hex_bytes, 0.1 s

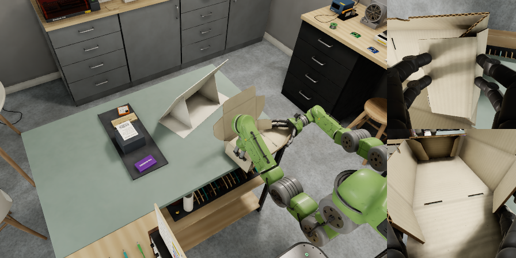R 448 1184 1016, -89 23 -40, -41 0 91, 126, tips 18 -87 138, 18 84 140, -18 76 145, -18 -77 145. L 275 1126 863, 26 95 18, -78 31 -53, 60, tips 18 41 147, 18 -35 146, -18 -38 147, -18 44 146. Base. Camera 2075, 1 75 67, 100 -1 0

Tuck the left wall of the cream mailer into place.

8008008008008008000008008008008008008008008008008008008008088087418897D2784A438007EE7FF8008147FE8008137FE800800800800800800
